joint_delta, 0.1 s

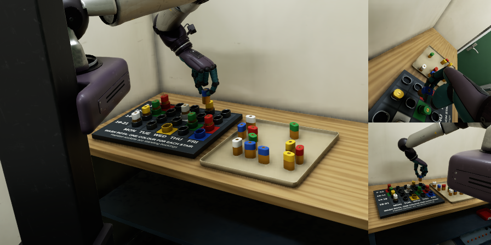R joints 41 87 63 74 78 -94 -35, 574 -184 126, 0 0 -100, -35 -94 0, 15, tips 15 31 124, 24 61 126, 6 62 125, -10 43 56, -22 41 51. Torso joints 913. Camera -842 -457 629, 90 22 -39, 20 -98 -9

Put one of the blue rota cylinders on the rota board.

R464518498468501500508485t501511497i498492497m500496499r500500500l500500500
